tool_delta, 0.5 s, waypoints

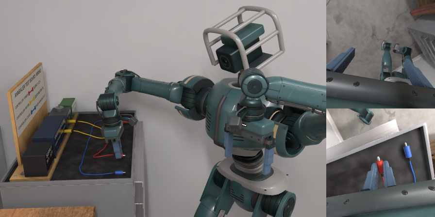R -170 649 1253, 13 99 -1, -9 0 -100, 13. L 212 463 854, 0 100 0, -65 0 76, 110. Base. Camera 696, 0 35 94, 100 1 0

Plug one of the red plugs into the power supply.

R458512458487501591488 B500500500
